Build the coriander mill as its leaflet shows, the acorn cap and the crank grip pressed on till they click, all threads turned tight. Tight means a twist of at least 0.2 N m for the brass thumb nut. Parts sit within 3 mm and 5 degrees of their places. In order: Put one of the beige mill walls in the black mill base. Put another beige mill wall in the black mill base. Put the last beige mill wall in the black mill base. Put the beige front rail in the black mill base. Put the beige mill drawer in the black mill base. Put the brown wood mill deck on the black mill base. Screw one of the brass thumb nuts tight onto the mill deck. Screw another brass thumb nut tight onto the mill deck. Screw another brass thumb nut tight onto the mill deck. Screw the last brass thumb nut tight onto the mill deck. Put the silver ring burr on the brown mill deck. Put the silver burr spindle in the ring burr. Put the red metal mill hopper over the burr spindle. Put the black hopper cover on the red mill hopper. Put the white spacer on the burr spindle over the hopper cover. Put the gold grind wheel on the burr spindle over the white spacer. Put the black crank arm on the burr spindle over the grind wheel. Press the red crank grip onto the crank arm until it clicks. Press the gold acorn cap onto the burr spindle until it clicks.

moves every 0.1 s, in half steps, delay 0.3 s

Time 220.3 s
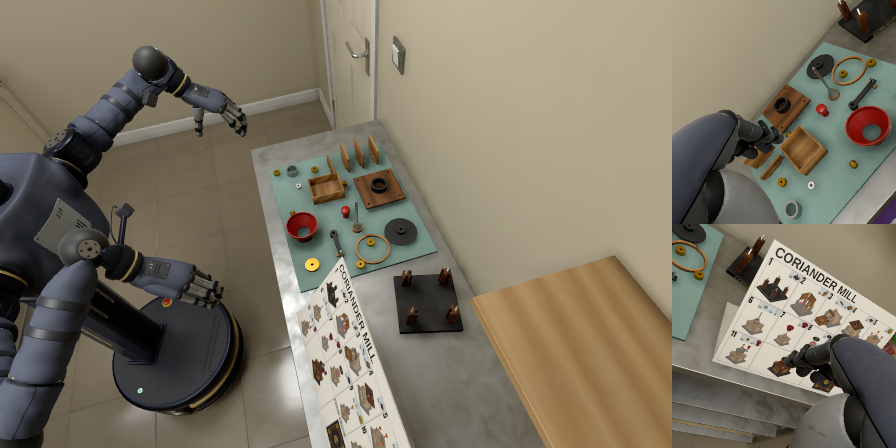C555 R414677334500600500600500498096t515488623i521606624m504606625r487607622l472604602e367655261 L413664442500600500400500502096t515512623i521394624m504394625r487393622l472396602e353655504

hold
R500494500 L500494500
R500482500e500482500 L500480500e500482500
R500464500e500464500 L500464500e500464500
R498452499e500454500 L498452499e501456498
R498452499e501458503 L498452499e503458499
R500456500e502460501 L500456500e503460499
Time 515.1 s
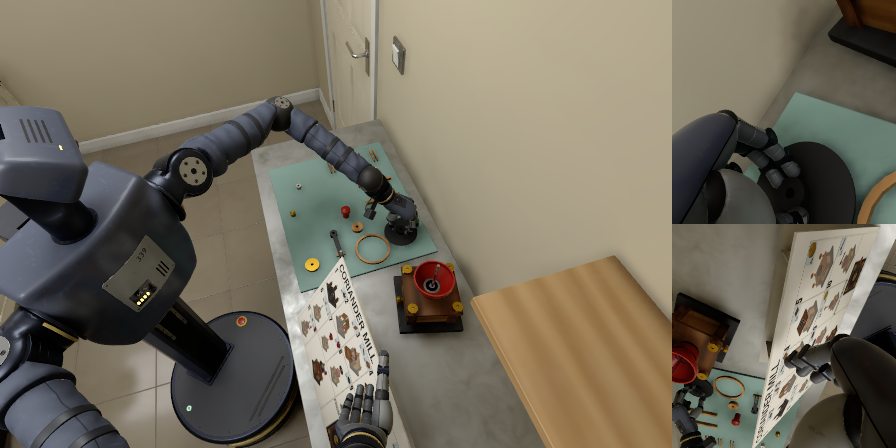C555 R510662287516524596491597477096t515488623i521606624m504606625r487607622l472604602e427650242 L536746416500600500402500522023t515474624i524436625m506437626r490460566l479461560e450666460

Li498511497r500500497l501499497
Lm500507498r500500497
Lt502483495m500507497l501500498
Lr500500497l500500498
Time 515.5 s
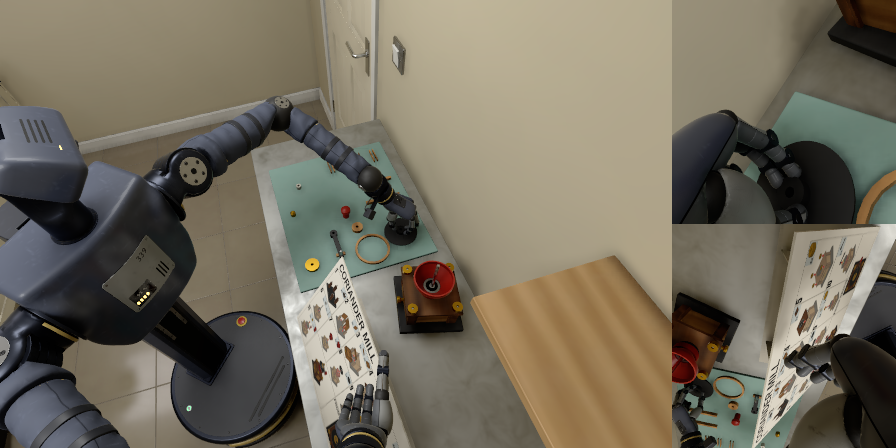C555 R510662287516524596491597477096t515488623i521606624m504606625r487607622l472604602e427650242 L536746417500600500402500522019t515471624i524437626m506437625r490460564l479461557e450665461

Lt502482495i498512496l500500498
Lm499508497r500500497l500500498
Lt502481494r500499497l500499498
Ll500499498
L500502500t503480494
Li497513496r499499499l500499499
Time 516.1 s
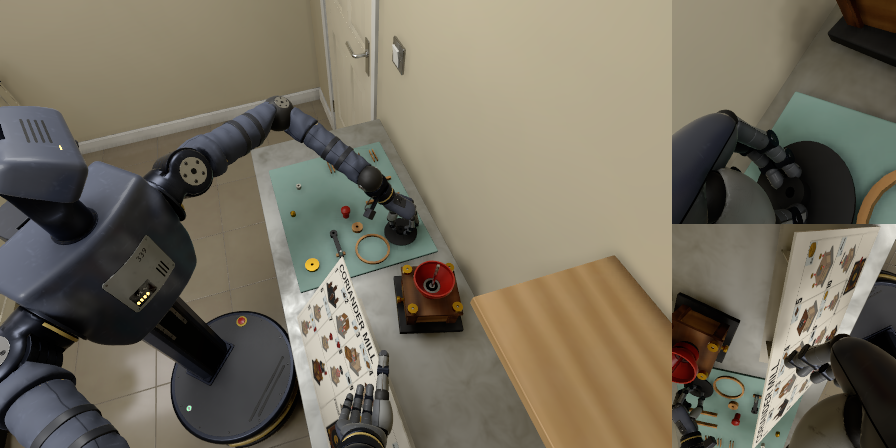C555 R510662287516524596491597477096t515488623i521606624m504606625r487607622l472604602e427650242 L536746417500600500402500522019t515471624i524437626m506437625r490460559l479460554e450665461

Lt503479493m500509496
Lt503478492i497514495r500499499
Li498514495r500498499
hold
L500492500
L500474500
L503446492
L506420476
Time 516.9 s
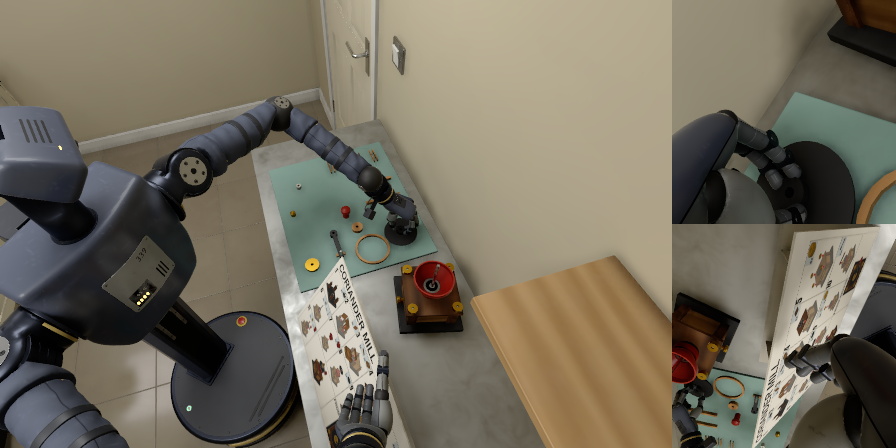C555 R510662287516524596491597477096t515488623i521606624m504606625r487607622l472604602e427650242 L536746416500600500402500522019t514471624i524438626m506438625r490457556l478458551e450666460

L509404459
L512398441
L515398428
L517400422e538514471
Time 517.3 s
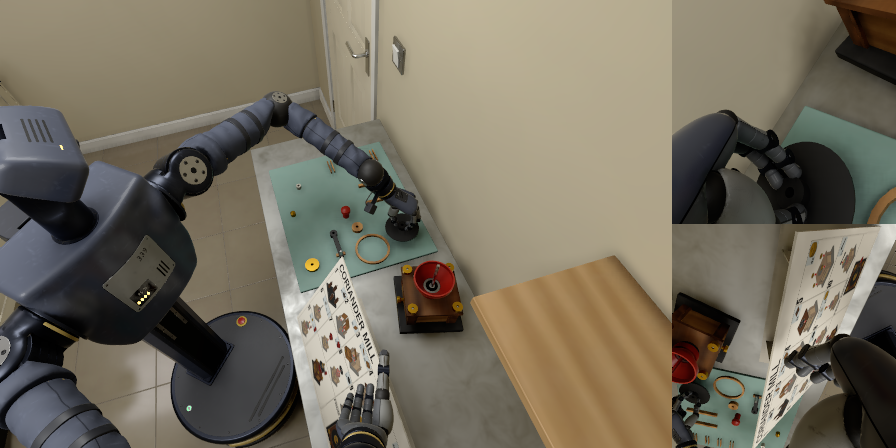C555 R510662287516524596491597477096t515488623i521606624m504606625r487607622l472604602e427650242 L537736414500600500402500522018t515471624i524438626m506438625r490457556l478458551e449662462

L518404418e549514459
L520408415e558514448
L520414409
L520416405
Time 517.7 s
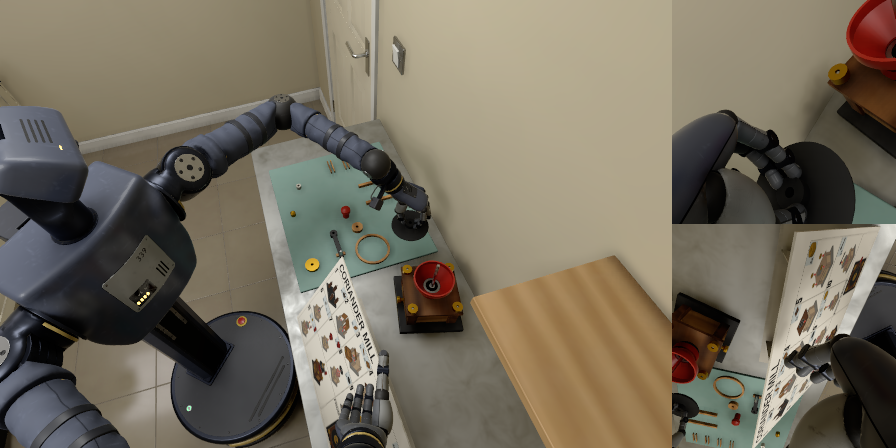C555 R510662287516524596491597477096t515488623i521606624m504606625r487607622l472604602e427650242 L540714400500600500402500522018t515471624i524438626m506438625r490457556l478458551e454663458

L523422402501502498500
L523430399
L520454405
L515488421500500500500
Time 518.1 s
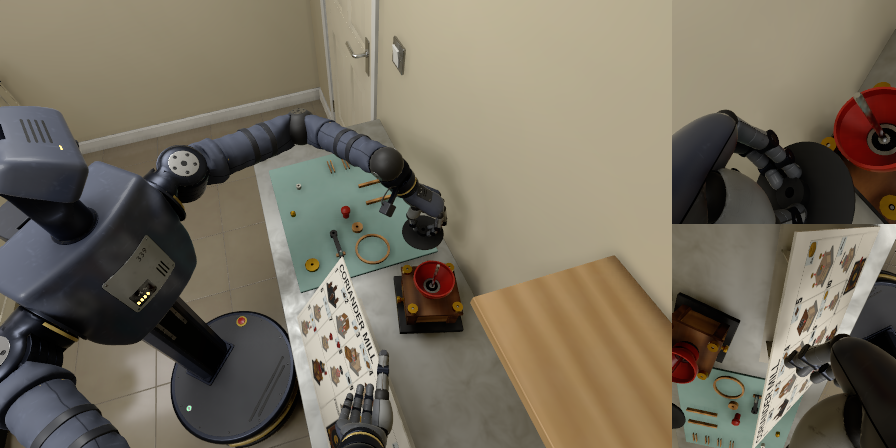C555 R510662287516524596491597477096t515488623i521606624m504606625r487607622l472604602e427650242 L544695380500600500402500522018t515471624i524438626m506438625r490457556l478458551e468666444

L509516449
L504528478
L501524498
hold
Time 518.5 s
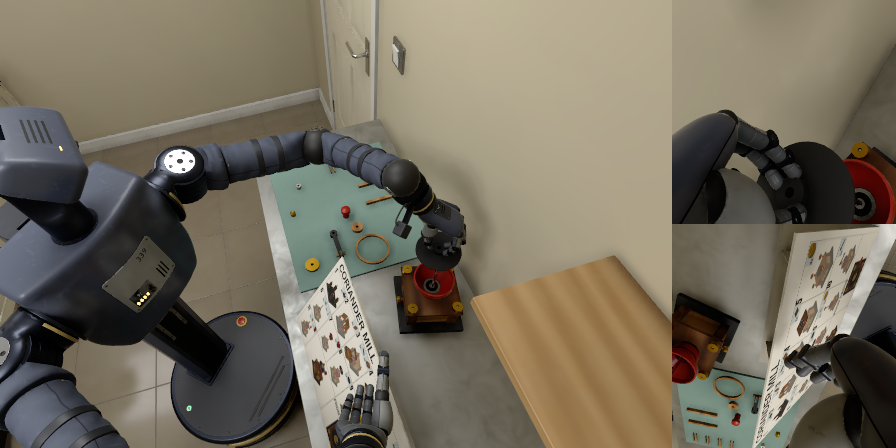C555 R510662286516524596491597477096t515488623i521606624m504606625r487607622l472604602e427650242 L549685360500600501403500523018t515471624i524438626m506438625r490457556l478458551e479666426

hold
hold
hold
Lt504478493i497514495
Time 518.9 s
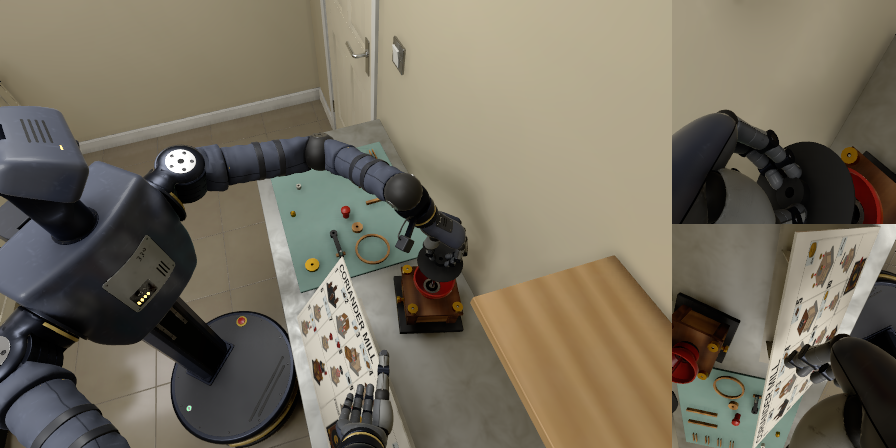C555 R510662287516524596491597477096t515488623i521606624m504606625r487607622l472604602e427650242 L550690358500600500403500523018t515471624i524438626m506438625r490457556l478458551e480668424

L500500500
L498504499497500500500
L497508498496500499500
L498508499
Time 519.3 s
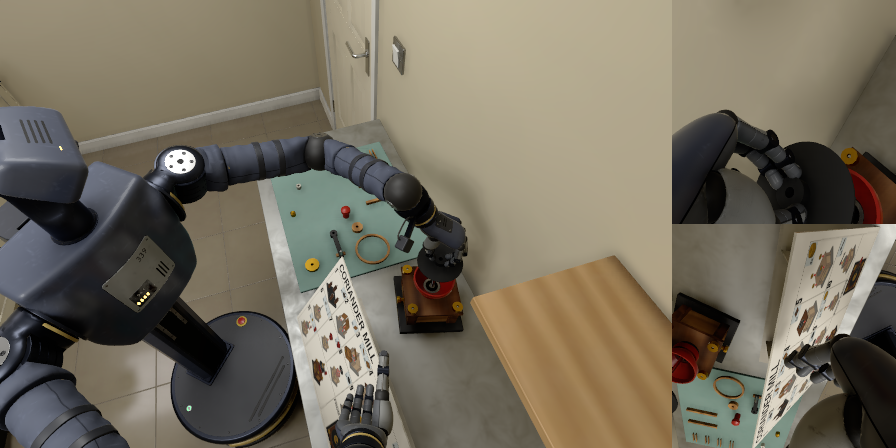C555 R510662287516524596491597477096t515488623i521606624m504606625r487607622l472604602e427650242 L549690357500600500403500523018t515471624i524438626m506438625r490457556l478458551e480668424

L500510500
L500510500
L499510502
L497508500
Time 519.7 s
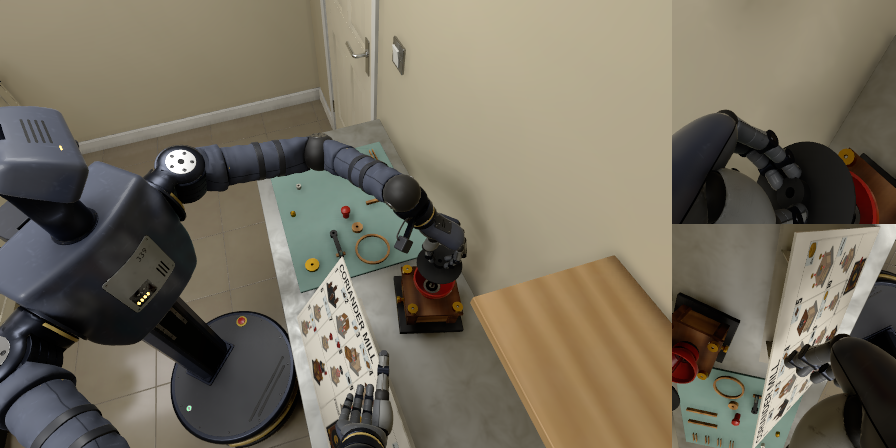C555 R510662287516524596491597477096t515488623i521606624m504606625r487607622l472604602e427650242 L549692357500600498403501523019t515471624i524437626m506438625r490457556l478458551e479669425

L498504499
hold
hold
hold
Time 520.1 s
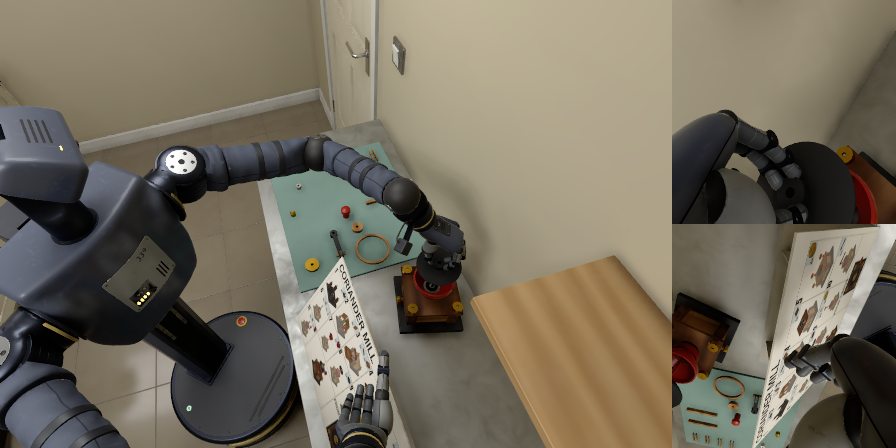C555 R510662287516524596491597477096t515488623i521606624m504606625r487607622l472604602e427650242 L549694357500600498403501523019t515471624i524437626m506438625r490457556l478458551e479670425

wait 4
L500508500
L499520502
L499532502
L500538500497500500500e493510510
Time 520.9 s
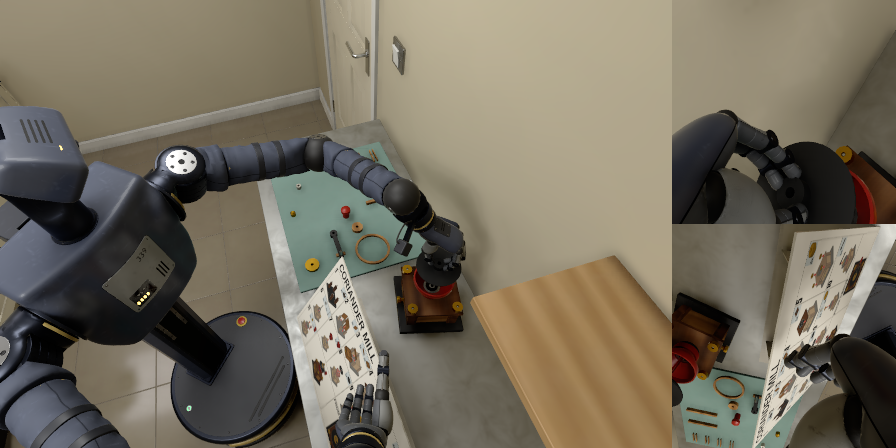C555 R510662287516524596491597477096t515488623i521606624m504606625r487607622l472604602e427650242 L549694357500600498403501523019t515471624i524437626m506438625r490457556l478458551e479670425

L499538502
L499528502
L497520500t502478493
L497514500
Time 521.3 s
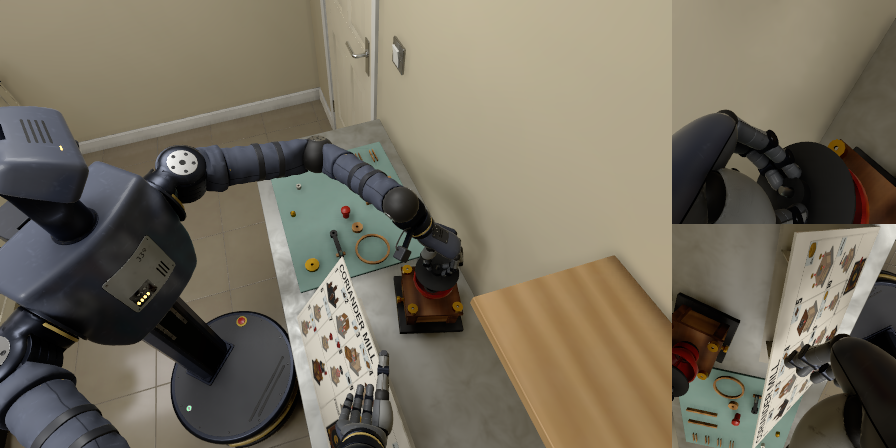C555 R510662287516524596491597477096t515488623i521606624m504606625r487607622l472604602e427650242 L549702357500600497403500523019t515471624i524437626m506438625r490457556l478458551e478672426

L500506500
hold
hold
hold
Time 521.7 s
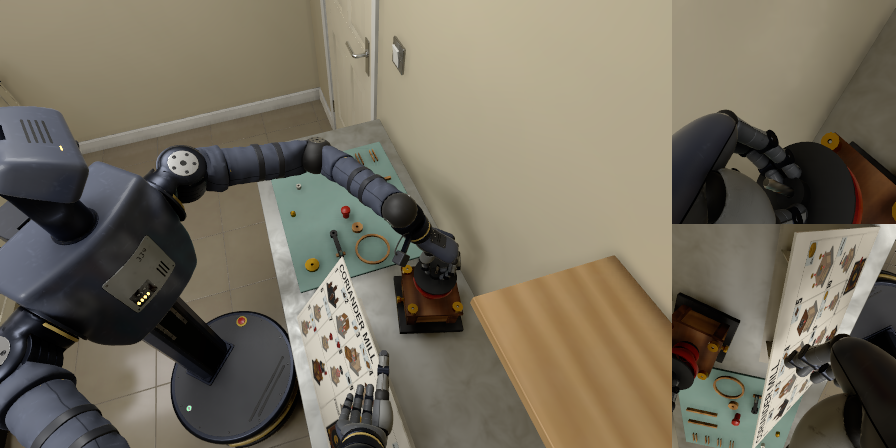C555 R510662287516524596491597477096t515488623i521606624m504606625r487607622l472604602e427650242 L549706357500600497403500523019t515471624i524438626m506438625r490457556l478458551e477674427

L498500499
L498502499
L498504499
L500508500
L499510502
L497510500
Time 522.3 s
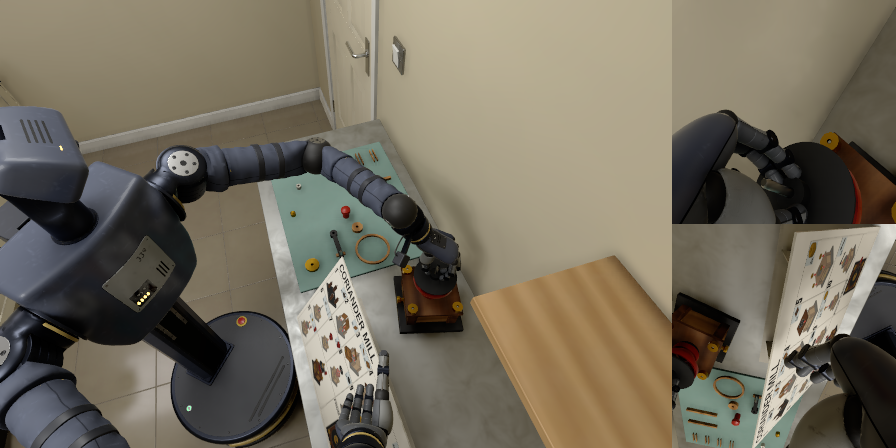C555 R510662287516524596491597477096t515488623i521606624m504606625r487607622l472604602e427650242 L549707357500600497403501523019t515471624i524438626m506438625r490457556l478458551e477674427

L497510500
hold
L500500500
hold
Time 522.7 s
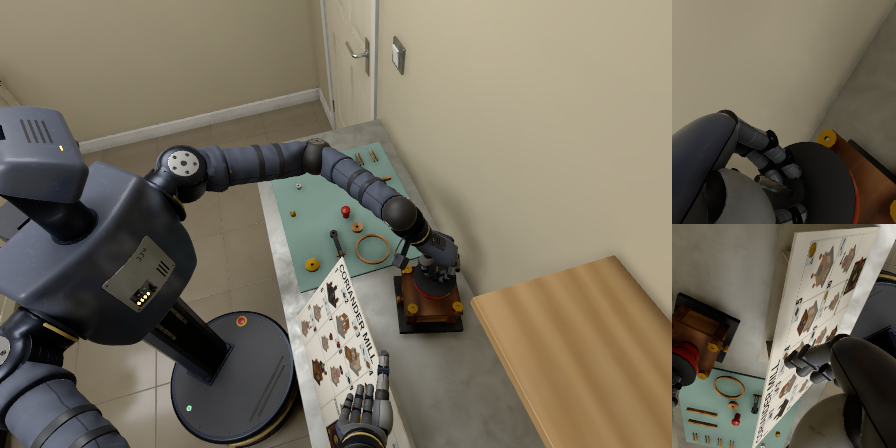C555 R510662287516524596491597477096t515488623i521606624m504606625r487607622l472604602e427650242 L549709357500600497403501523019t515471624i524438626m506438625r490457556l478458551e476675427

hold
L500500500t502480494i498513495m500507497
Lt501491498i499506498m500503499
Lt500501500i500499500m500499500
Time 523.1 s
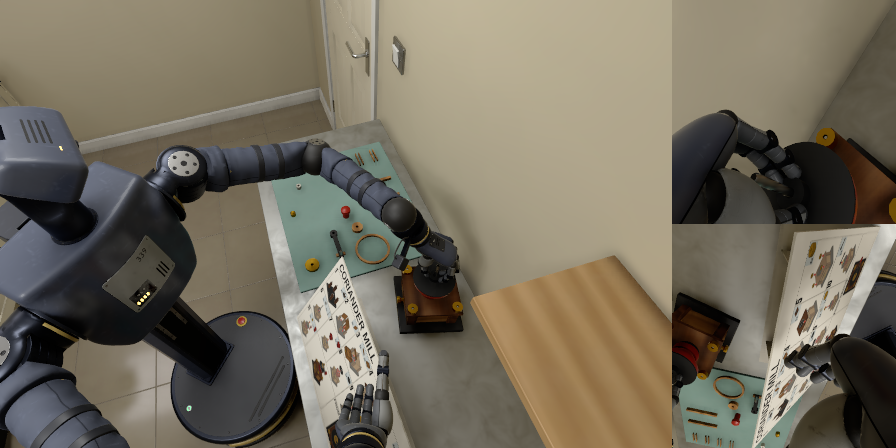C555 R510662287516524596491597477096t515488623i521606624m504606625r487607622l472604602e427650242 L549710357500600497403501523019t515471624i524438626m506438625r490457556l478458551e476675427

Lt500502500i500498500m500498500
Lt500503500i500497500m500497500
Lt500503500i500496500m500496500
Lt500509500i499489500m500490500r500501502l500501502
Lt500509500i499489500m500489500r500500504l500501503
Lr500501504l501503504
Lr500503505l501501505
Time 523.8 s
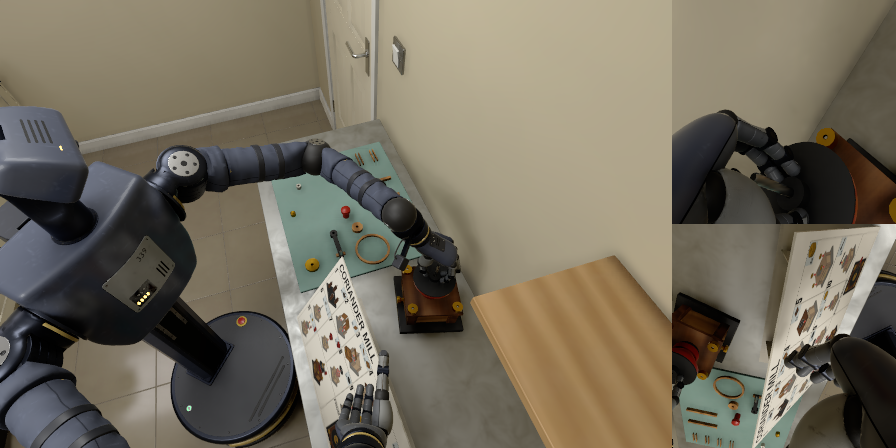C555 R510662287516524596491597477096t515488623i521606624m504606625r487607622l472604602e427650242 L549710357500600497403501523027t514475624i524433626m506434625r490457556l478458551e476675427

Lr500503504l500500503
Lt501500500r500502504l500500503
hold
Lr500500502
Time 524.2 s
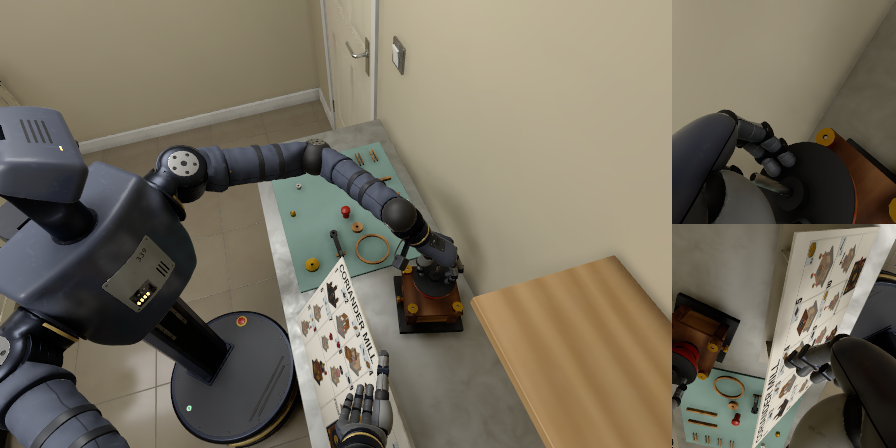C555 R510662287516524596491597477096t515488623i521606624m504606625r487607622l472604602e427650242 L549710357500600497403501523045t514483624i523423626m506424625r490459561l479461556e476675427

L500498500l501500501
L500482500r500499502
L500462503l500500501
L496460535500492500500l500500501
L488474574502484501500
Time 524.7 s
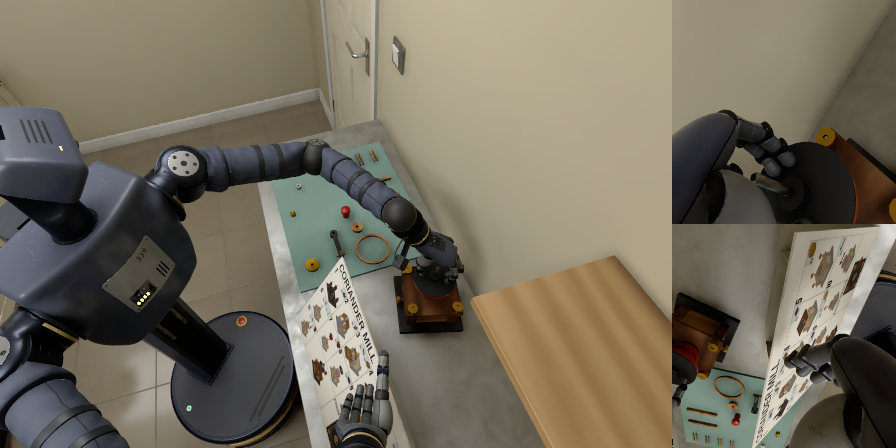C555 R510662287516524596491597477096t515488623i521606624m504606625r487607622l472604602e427650242 L549710357500600497403500523045t515483624i523423626m506423625r490460565l479461559e476675427

L471496599502482501500
L454516606500482500500
L441526603500482500500e434470593
L433528597502484501500
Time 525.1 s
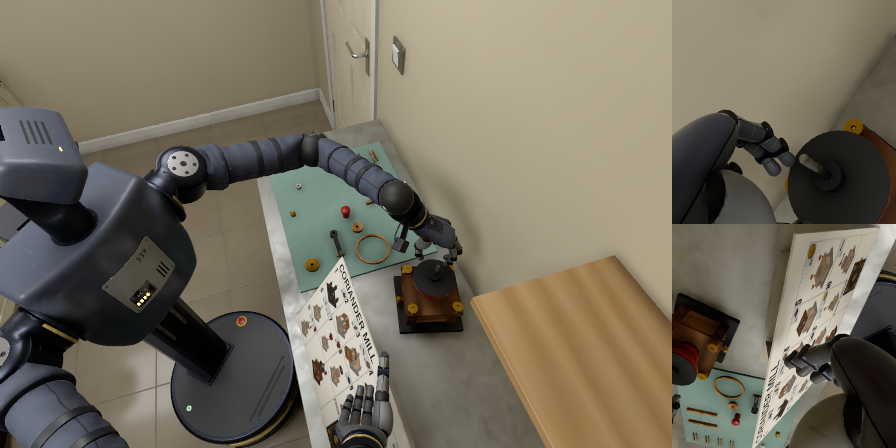C555 R510662286516524596491597477096t515488623i521606624m504606625r487607622l472604602e427650242 L548703368500600498401500515045t515483624i523423626m506423625r490460566l479461560e474672432

L428528593502486501500
L425530591502486501500
L423530590502486501500
L420532587502488501500
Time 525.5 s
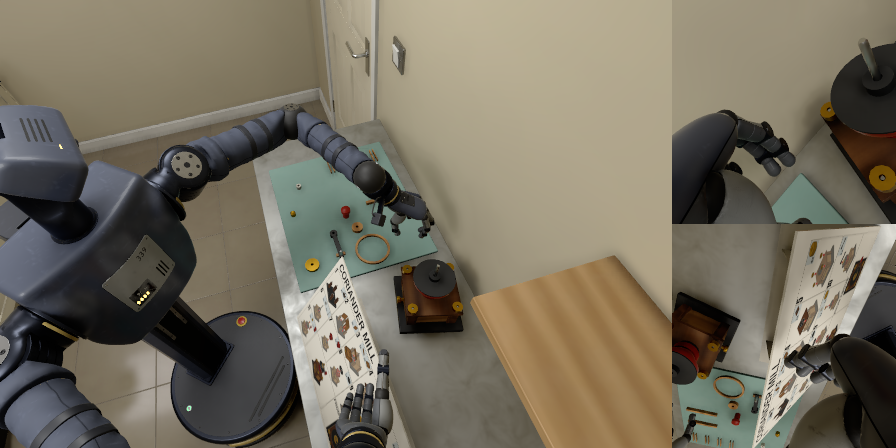C555 R510662287516524596491597477096t515488623i521606624m504606625r487607622l472604602e428649242 L534709390501600498400501502045t515483624i523423626m506423625r490460566l479461560e460666452

L418530586500490500500
L415530584499490502500e423406524
L414530582500490503500e426418514
L414528582502490501500
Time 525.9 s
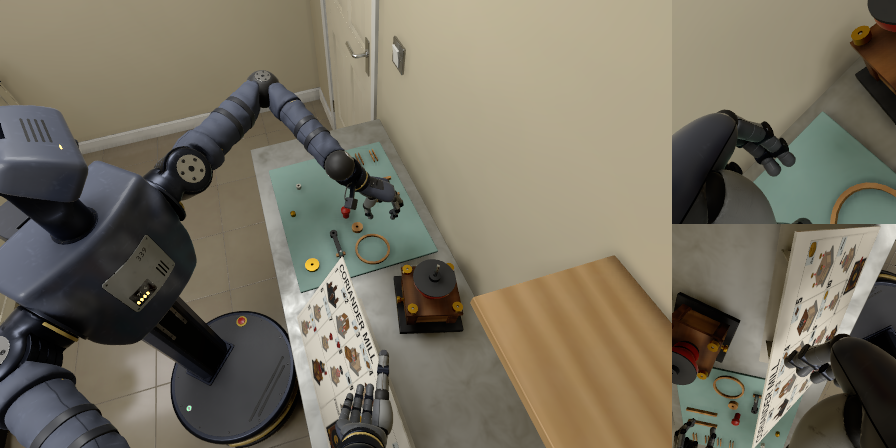C555 R510662287516524596491597477096t515488623i521606624m504606625r487607622l472604602e427650242 L517716410501600499400501493045t515483624i523423626m506423625r490460566l479461560e442650466

L412530581502490501500
L413530580500490500500
L412530578500490500500
L410530577502490501500
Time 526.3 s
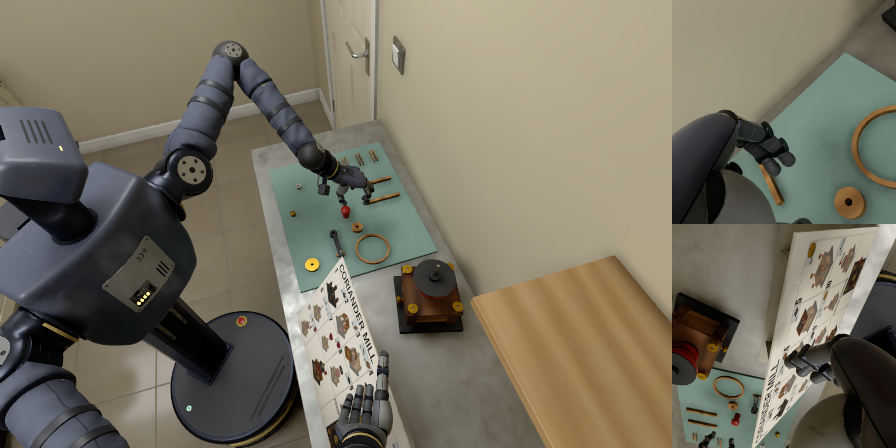C555 R510662287516524596491597477096t515488623i521606624m504606625r487607622l472604602e427650242 L498722428501600500401501485045t515483624i523423626m506423625r490460566l479461560e426630470

L410530577502492501500
L409532576500492503500
L407534575500492503500
L408534573500492500500
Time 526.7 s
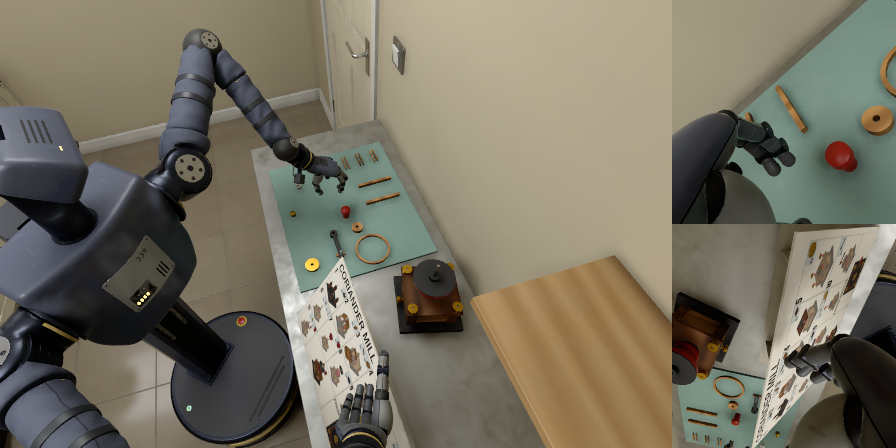C555 R510662287516524596491597477096t515488623i521606624m504606625r487607622l472604602e428650242 L479729446501600500403501478045t515483624i523423626m506423625r490460566l479461560e410622470

L418532563500494500500
L434530550502496501500
L458530531502496501500
L481528515
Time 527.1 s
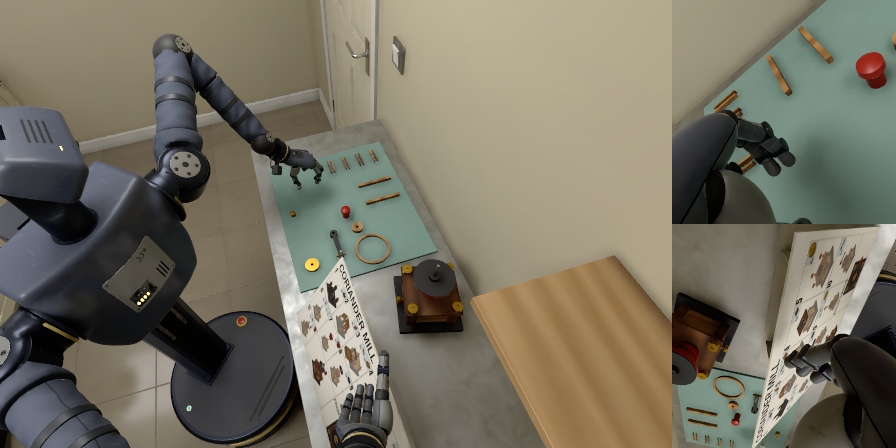C555 R510662287516524596491597477096t515488623i521606624m504606625r487607622l472604602e428650242 L459736462501600500404501472045t515483624i523423626m506423625r490460566l479461560e391624469

L494518505
hold
L500500500
hold
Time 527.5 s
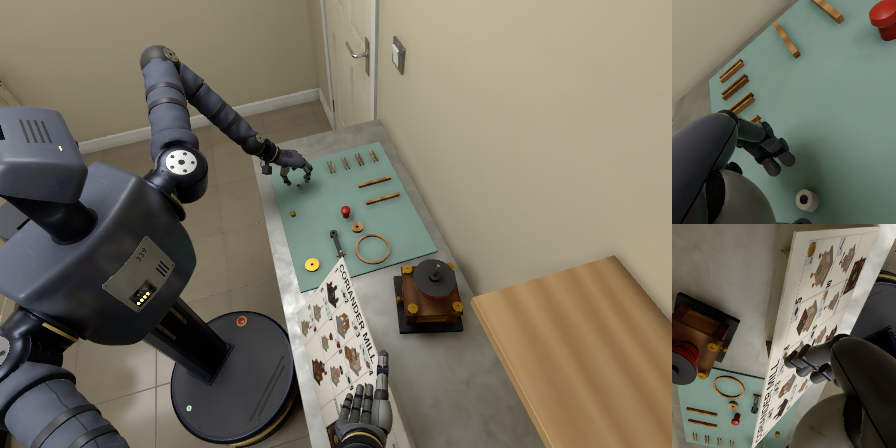C555 R510662287516524596491597477096t515488623i521606624m504606625r487607622l472604602e428650242 L451742468501600500405501470045t515483624i523423626m506423625r490460566l479461560e380630468

L500500500t500498500i500503499m501501500
L500508500t500495500i500506499m501504500
L498516499499502502500i500505500
L498520499t500496500i500504500m500504500
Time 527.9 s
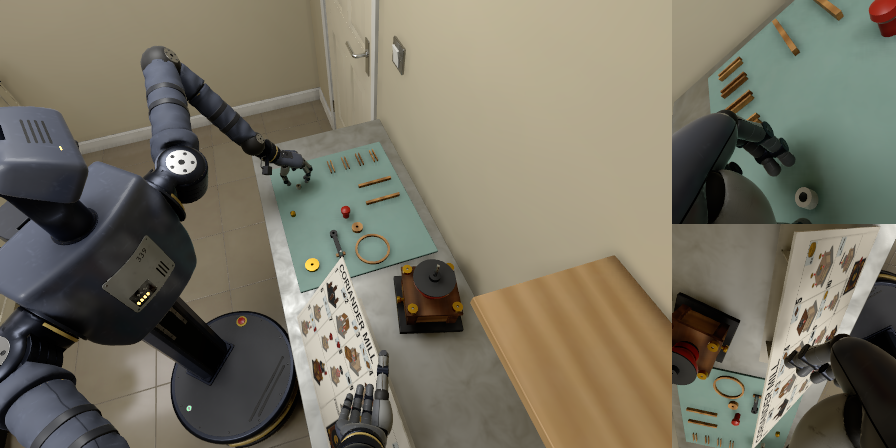C555 R510662287516524596491597477096t515488623i521606624m504606625r487607622l472604602e427650242 L451743468500600500405500470045t515483624i523423626m506423625r490460566l479461560e380630469

L500522500t500496500i500504500m500504500
L500520500t500496500i500504500m500504500
L500514500t500496500i500504500m500504500
Lt500496500i500504500m500504500
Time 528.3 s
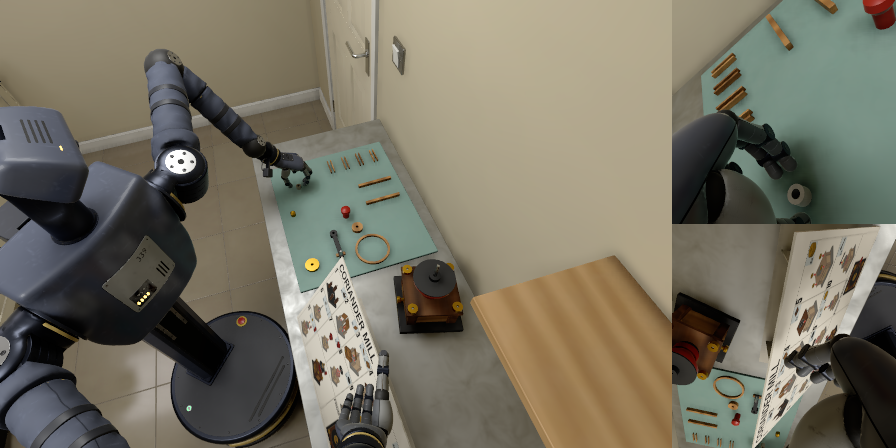C555 R510662287516524596491597477096t515488623i521606624m504606625r487607622l472604602e427650242 L451746468500600500404500471035t515479624i523429625m507428625r490460566l479461560e381633469

L500502500t500496500i500504500m500504500
Lt500496500i500504500m500504500
Lt500496500i500504500m500504500
Lt499496500i500504500m500504500
